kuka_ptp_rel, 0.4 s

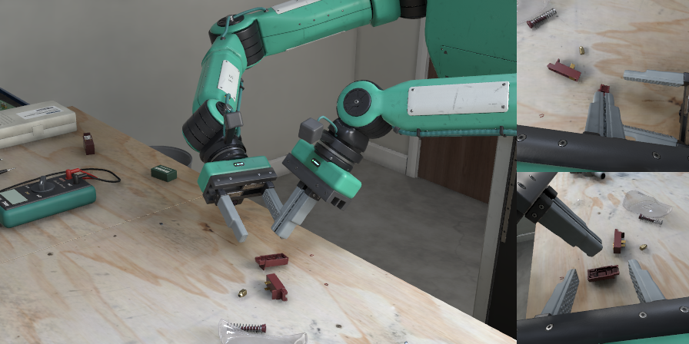R joints 73 29 -86 76 -55 36 -64, 716 10 951, 18 85 -49, 98 -16 8, 64. L joints 90 28 -101 95 -123 56 -104, 712 51 967, 56 -21 -80, -13 -98 17, 1. Torso joints 653. Camera 1341 745 1458, -59 -70 -40, -77 64 1

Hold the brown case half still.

R: PTP_REL {A1 1.10, A2 -0.07, A3 -2.92, A4 1.65, A5 -4.33, A6 -4.04, A7 2.51}
L: PTP_REL {A1 1.74, A2 -4.35, A3 -2.18, A4 -4.11, A5 6.70, A6 6.31, A7 -7.58}
L: GRIP(0.0)
